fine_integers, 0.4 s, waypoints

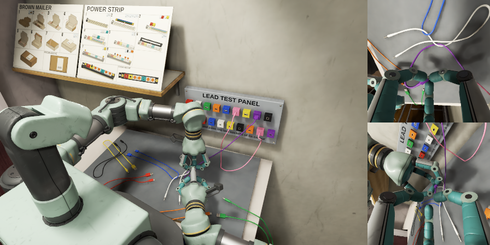R 453 12 132, 80 58 -12, -11 -5 -99, 22, tips 0 -19 133, 16 10 133, -16 10 133. L 516 45 97, -8 -5 -100, 80 59 -9, 8, tips 0 10 131, 11 -6 131, -11 -5 132. Base. Camera -73 -357 799, 66 50 -56, 57 -82 -6
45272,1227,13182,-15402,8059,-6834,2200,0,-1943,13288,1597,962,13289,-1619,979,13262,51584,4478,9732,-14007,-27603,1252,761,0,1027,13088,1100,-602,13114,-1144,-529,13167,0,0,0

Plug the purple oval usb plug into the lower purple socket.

49247,3276,12320,-16400,9866,-5240,2262,0,-1949,13283,1673,997,13325,-1630,1010,13259,51610,4509,9726,-14005,-27601,1253,0,0,810,12937,322,-455,12713,-292,-322,12612,4,5,1
